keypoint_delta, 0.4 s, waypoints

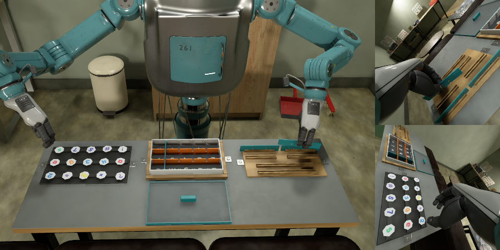R -397 646 678, 0 100 0, 73 0 -69, 33, tips 15 23 125, 24 70 125, 7 70 125. L 362 710 741, -1 100 -1, 14 1 99, 0, tips 16 -43 123, 21 -55 124, 5 -56 126. Base. Camera 784, 1 66 75, 100 -1 0

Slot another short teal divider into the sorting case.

R500500500503500497496500503t500500500i500499500m500500500 L381502496501500495484499502t501484493i499510496m500505498 B500500500
